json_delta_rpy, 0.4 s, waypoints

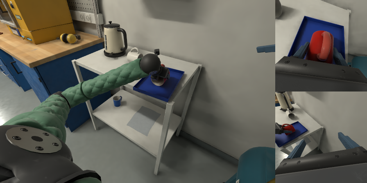R 795 -62 294, 62 64 -46, 78 -54 32, 110. L 735 328 49, 74 8 -66, 10 -99 0, 77. Camera 131 52 453, 63 46 -63, 59 -81 0

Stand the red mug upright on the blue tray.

{"right": {"position": {"x": 0.4, "y": 0.3, "z": -0.3}, "rotation": {"roll": 0.1, "pitch": -0.1, "yaw": 0.0}}, "left": {"position": {"x": -1.2, "y": 0.7, "z": 26.2}, "rotation": {"roll": 7.1, "pitch": 1.2, "yaw": -2.8}, "grip": 0.60}}
